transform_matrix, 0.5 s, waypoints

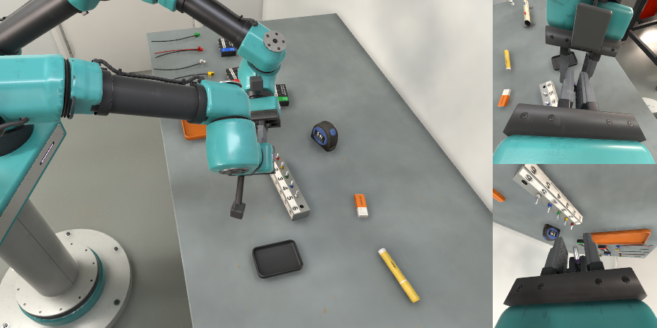R 766 -12 141, 22 51 -83, -97 0 -26, 29. L 760 23 167, 10 -93 -36, -97 -1 -25, 8. Camera 779 -514 759, -5 63 -77, 99 12 4
right matrix: 0.132 -0.966 0.220 0.766 -0.858 -0.001 0.513 -0.012 -0.496 -0.257 -0.830 0.141; gripper: 0.029
left matrix: -0.230 -0.968 0.103 0.760 -0.375 -0.009 -0.927 0.023 0.898 -0.252 -0.361 0.167; gripper: 0.008

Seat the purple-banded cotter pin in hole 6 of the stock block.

right matrix: 0.111 -0.957 0.268 0.731 -0.910 0.010 0.415 -0.062 -0.400 -0.290 -0.870 0.167; gripper: 0.094
left matrix: 0.123 -0.968 0.217 0.802 -0.605 -0.246 -0.757 0.016 0.786 -0.038 -0.616 0.171; gripper: 0.000
